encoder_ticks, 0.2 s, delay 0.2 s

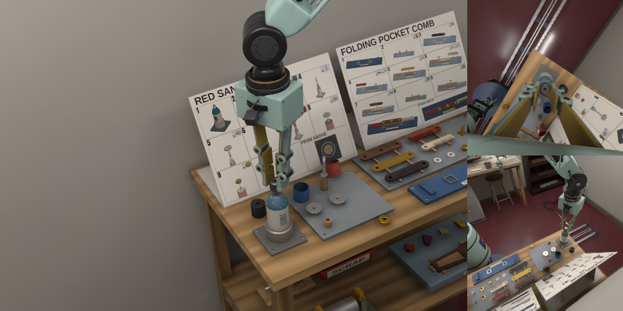R joints 28 37 100 0 43 -52, 717 -369 177, -1 0 -100, 41 -91 0, 26. Torso joints 143. Camera 1191 562 994, -31 -75 -58, -89 44 -10
2368,2472,3188,2045,2534,1451,26,143

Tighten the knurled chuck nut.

2367,2471,3189,2042,2532,1891,17,143
